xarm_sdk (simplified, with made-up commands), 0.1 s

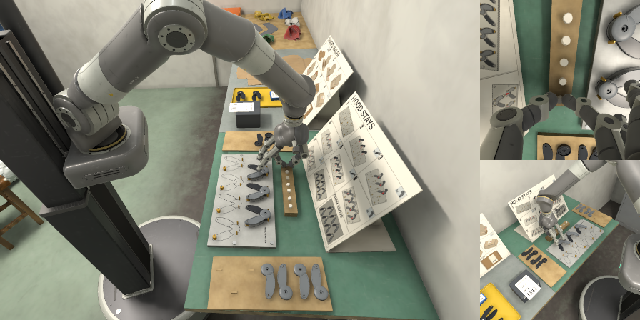R 616 -83 852, -2 1 -100, -95 32 2, 6, tips 0 -16 176, 30 103 173, 0 13 178, -30 100 173. Base. Camera 307 -674 1485, 16 71 -68, 96 -27 -6
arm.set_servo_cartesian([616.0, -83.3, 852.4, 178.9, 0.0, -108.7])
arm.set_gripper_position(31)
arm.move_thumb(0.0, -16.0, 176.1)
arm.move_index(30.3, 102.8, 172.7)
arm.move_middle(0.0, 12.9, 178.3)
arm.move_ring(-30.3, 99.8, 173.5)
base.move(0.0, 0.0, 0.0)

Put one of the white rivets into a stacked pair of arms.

arm.set_servo_cartesian([611.2, -82.0, 874.3, 178.9, 0.0, -108.7])
arm.set_gripper_position(0)
arm.move_thumb(0.0, -9.5, 173.5)
arm.move_index(30.3, 101.5, 173.4)
arm.move_middle(0.0, 3.4, 174.8)
arm.move_ring(-30.3, 99.8, 173.4)
